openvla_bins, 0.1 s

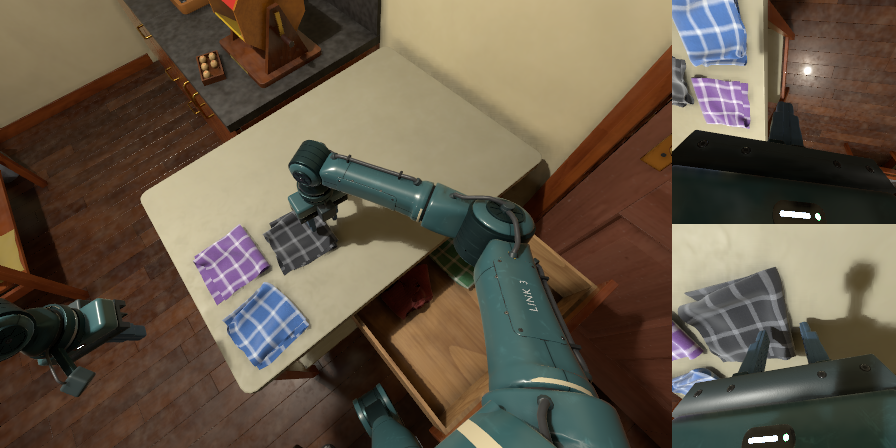R -30 -9 718, 6 45 89, 86 -48 19, 44. L -353 193 555, 23 34 91, -85 53 2, 0. Base. Camera 1505, -9 -43 -90

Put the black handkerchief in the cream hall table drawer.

127 129 130 128 128 128 101 128 128 128 128 128 128 0 128 128 128
